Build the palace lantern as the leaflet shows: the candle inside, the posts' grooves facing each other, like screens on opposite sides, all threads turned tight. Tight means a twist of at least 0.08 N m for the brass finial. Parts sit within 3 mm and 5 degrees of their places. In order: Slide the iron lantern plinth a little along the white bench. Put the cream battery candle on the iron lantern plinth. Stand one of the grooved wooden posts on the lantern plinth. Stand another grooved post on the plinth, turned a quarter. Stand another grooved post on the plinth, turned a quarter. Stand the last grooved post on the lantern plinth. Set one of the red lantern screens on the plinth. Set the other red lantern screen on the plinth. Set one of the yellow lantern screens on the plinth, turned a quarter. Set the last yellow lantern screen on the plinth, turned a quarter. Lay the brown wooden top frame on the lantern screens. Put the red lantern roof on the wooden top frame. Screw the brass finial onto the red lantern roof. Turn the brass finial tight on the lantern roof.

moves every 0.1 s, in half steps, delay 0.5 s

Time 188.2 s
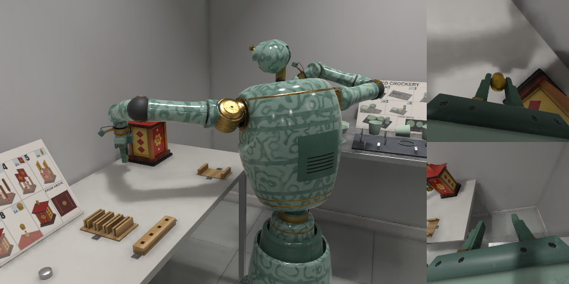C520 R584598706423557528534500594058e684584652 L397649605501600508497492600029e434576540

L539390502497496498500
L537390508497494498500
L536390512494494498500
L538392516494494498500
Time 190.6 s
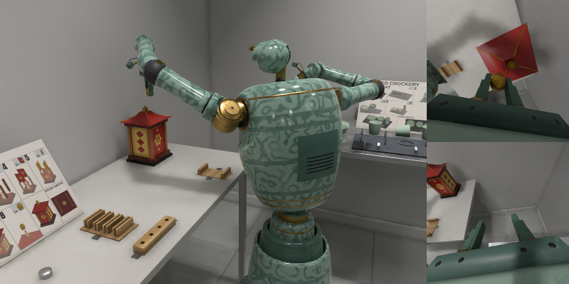C520 R584598706423558528534500594058e684584652 L422584640501600500452501587030e444549576

L498500499
hold
hold
hold
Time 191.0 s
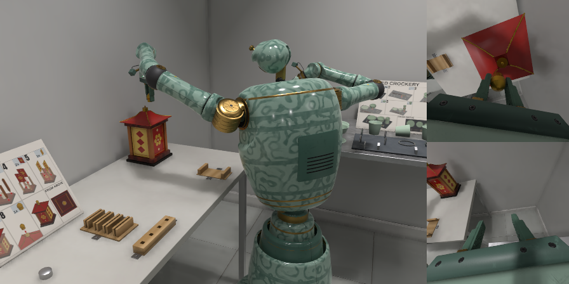C520 R584598706423558528534500594058e684584652 L421593650500600500443500582030e444553584

hold
hold
L486500489
L470502480497500500500
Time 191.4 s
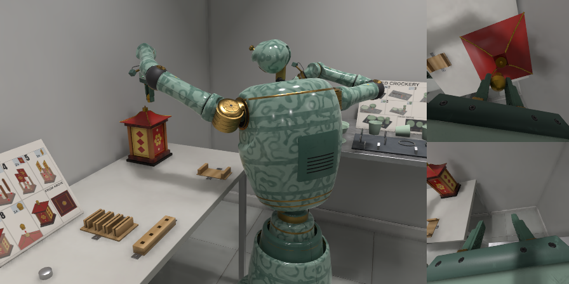C520 R584598706423558528534500594058e684584652 L420593650500600500443500582030e444554584

L469506478
L478510483
L489508491
hold
L500498500499500502500
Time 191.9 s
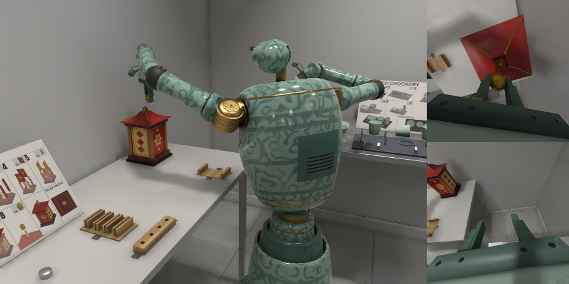C520 R584598706423557528534500594058e684584652 L419593650499600500443500582030e444554583

L501498498
hold
hold
L501502498
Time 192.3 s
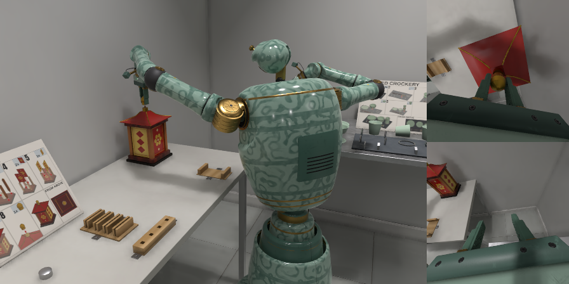C520 R584598706423558528534500594058e684584652 L414595646500600499443501582030e443555582

L501506498
L500510500
L500510500
L501510498
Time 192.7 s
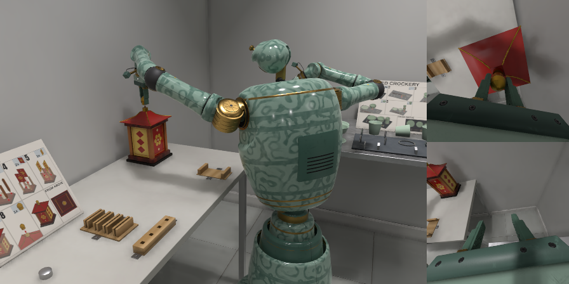C520 R584598706423558528534500594058e684584652 L414595646499600498443501582030e443554582

L501508498
L500508497
L500510497
hold
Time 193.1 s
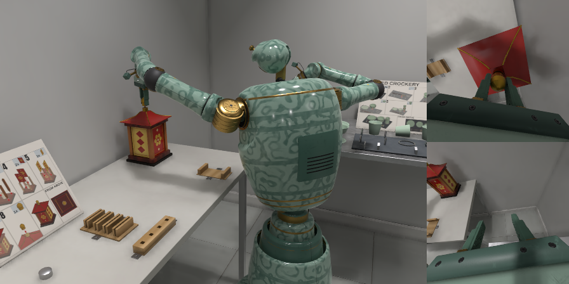C520 R584598706423558528534500594058e684584652 L414597647499600498443501582030e442555582

L498500499500500500500
hold
hold
hold
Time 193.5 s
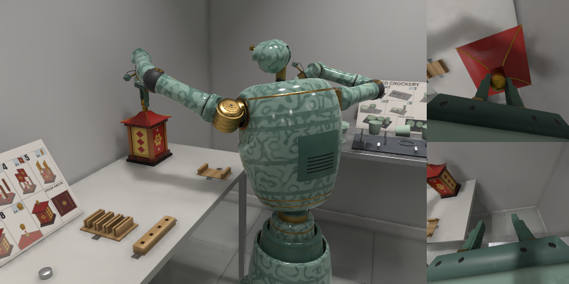C520 R584598706423557528534500594058e684584652 L414598646498600499443500582030e442556581

hold
hold
L501500498498520499507
L501500498498544499500
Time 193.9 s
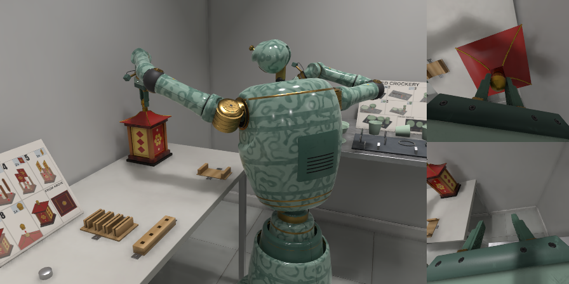C520 R584598706423558528534500594058e684584652 L414598646498600499443500582030e442556581

L500500500498574499500
L500500500497594500500
L500500497499602502500e500494503
L500500497499604502500
L501500498499606502500
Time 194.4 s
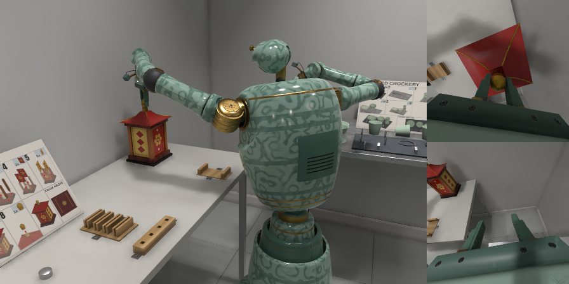C520 R584598706423557528534500594058e684584652 L414598646499600499451500587030e442556581

L500500500497606500500e503498502
L500498500497606500500
L500500500499606502500
L500500500499606502500
